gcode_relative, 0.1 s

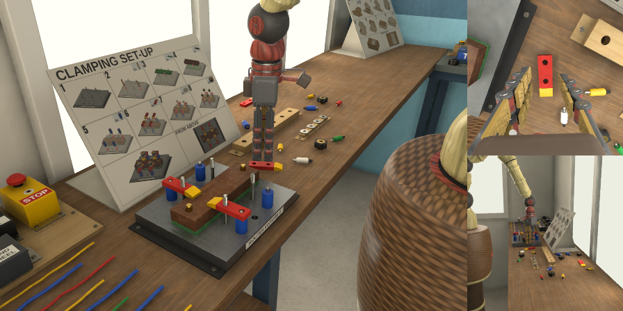R 469 14 55, 0 0 -100, 57 -82 0, 40. Base. Camera 7 630 460, 59 -65 -49, -75 -67 -1

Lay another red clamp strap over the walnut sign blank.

G91 G1 X-0.3 Y-0.2 Z-7.4
